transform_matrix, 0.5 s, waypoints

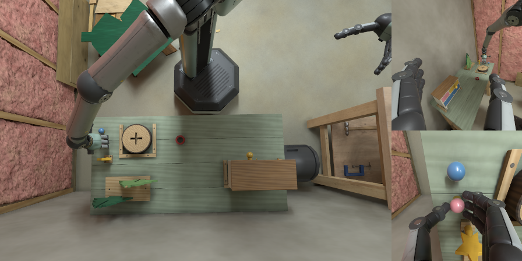R 2 -805 33, 1 -1 -100, 62 78 0, 26, tips 0 -22 145, 23 20 146, 0 22 147, -23 18 146. L 497 52 558, -13 -99 -7, -94 14 -32, 126, tips 0 76 145, 23 -74 147, 0 -74 147, -23 -74 147. Base. Camera 376 -503 1190, -7 8 -99, 70 71 0
right matrix: -0.783 0.622 0.011 0.002 0.622 0.783 -0.006 -0.805 -0.012 0.002 -1.000 0.033; gripper: 0.026; thumb: 0.000 -0.022 0.145; index: 0.023 0.020 0.146; middle: 0.000 0.022 0.147; ring: -0.023 0.018 0.146
left matrix: -0.324 -0.938 -0.126 0.497 -0.027 0.142 -0.989 0.052 0.946 -0.317 -0.071 0.558; gripper: 0.126; thumb: 0.000 0.076 0.145; index: 0.023 -0.074 0.147; middle: 0.000 -0.074 0.147; ring: -0.023 -0.074 0.147
base: 0.000 0.000 0.000

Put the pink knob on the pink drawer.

right matrix: -0.841 0.534 0.091 0.043 0.525 0.845 -0.102 -0.778 -0.131 -0.037 -0.991 0.078; gripper: 0.010; thumb: 0.000 -0.016 0.143; index: 0.023 0.017 0.146; middle: 0.000 0.015 0.145; ring: -0.023 0.015 0.146
left matrix: -0.322 -0.938 -0.126 0.498 -0.027 0.142 -0.989 0.052 0.946 -0.315 -0.071 0.558
